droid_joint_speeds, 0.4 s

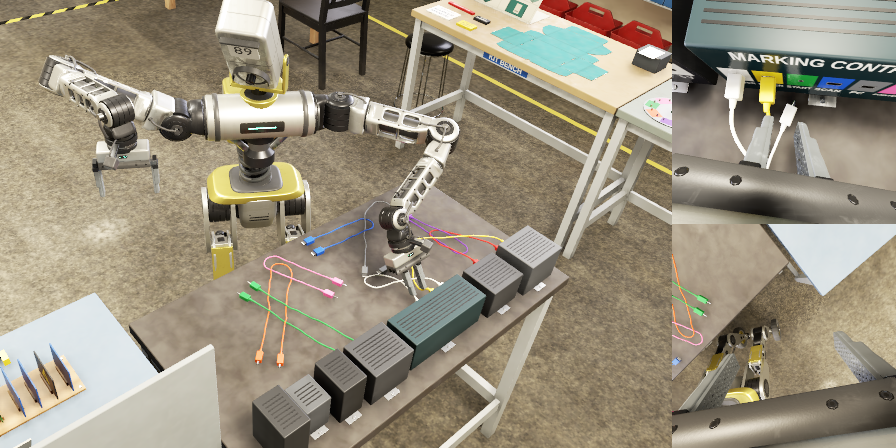R joints -2 119 25 114 125 -97 33, 320 -338 337, 0 0 -100, 0 -100 0, 110. L joints 89 66 -113 111 47 -69 81, 467 370 50, 41 32 -86, 40 -91 -15, 25. Torso joints 448. Base. Camera 1575 -194 1289, -73 21 -65, 21 97 8

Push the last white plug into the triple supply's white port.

[0.01, 0.00, 0.00, 0.01, 0.00, 0.00, 0.00, 0.00, 0.03, 0.07, 0.01, 0.08, 0.00, -0.04, -0.02, 0.78, 0.000, 0.000, 0.000, 0.000]
